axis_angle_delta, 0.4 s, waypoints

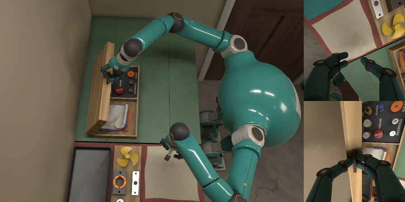R 689 -56 1018, 47 4 -88, -88 1 -47, 6, tips 0 -12 143, 12 12 144, -12 11 145. L 403 260 934, 0 1 -100, 86 -51 0, 30, tips 0 24 145, 12 -23 146, -12 -23 147. Base. Camera 539 601 2126, -3 -44 -90, -100 0 4

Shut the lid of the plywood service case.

right position: -3.1 0.1 -1.4; rotation: -0.01 -1.00 -0.01 7.6; gripper: 0.5; thumb: 0.0 0.1 -0.1; index: 0.0 0.0 0.0; middle: 0.0 0.0 0.0
left position: 0.1 0.0 0.0; rotation: -0.66 -0.26 0.71 0.4; gripper: 2.9; thumb: 0.0 -0.1 0.0; index: 0.0 0.0 0.0; middle: 0.0 0.0 0.0
base: -0.1 0.0 0.0
